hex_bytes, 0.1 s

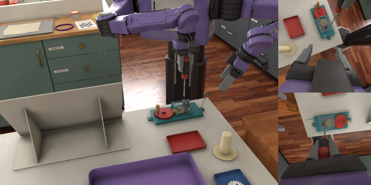R 157 527 1032, 0 100 1, -96 0 -27, 30. L 298 560 959, -47 87 15, 31 0 95, 80. Base. Camera 730, -3 52 85, 100 6 0

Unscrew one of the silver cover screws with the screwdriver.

7FF7FB807805807AB9C9180080080080080080026F800800800
